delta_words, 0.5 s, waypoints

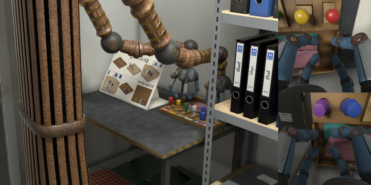R 421 773 1947, 8 99 -8, 4 8 100, 50, tips 0 -34 179, 35 0 179, 0 35 179, -35 0 179. L 249 770 2134, -7 99 10, -100 -8 4, 50, tips 0 35 179, 35 0 179, 0 -35 179, -35 0 179. Base. Camera 841, 0 33 94, 100 -1 0

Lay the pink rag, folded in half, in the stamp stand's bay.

R left 80 up 83 near 52 tipaway 4 tipleft 2 open 1t500499499i500500500m500501500r499500500 L left 82 up 78 near 56 tipnear 2 tipright 5 open 1t500500500i500500500m500500500r500500500 B500500500
